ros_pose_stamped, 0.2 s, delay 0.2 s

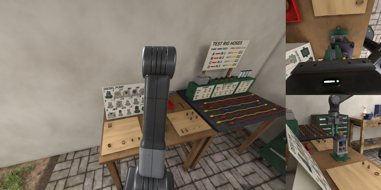R 532 -56 163, 0 0 -100, -92 -40 0, 12. Base. Camera -80 11 700, 83 11 -55, 13 -99 0
pose: {position: {x: 0.5319, y: -0.0560, z: 0.1630}, orientation: {x: 0.836, y: -0.548, z: -0.001, w: 0.001}}
gripper: {position: 0.0117}
base: {forward: 0.0000, left: 0.0000, turn_left: 0.000}

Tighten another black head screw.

pose: {position: {x: 0.5320, y: -0.0567, z: 0.1625}, orientation: {x: 0.524, y: -0.852, z: -0.001, w: 0.000}}
gripper: {position: 0.0000}
base: {forward: -0.0001, left: 0.0001, turn_left: 0.000}
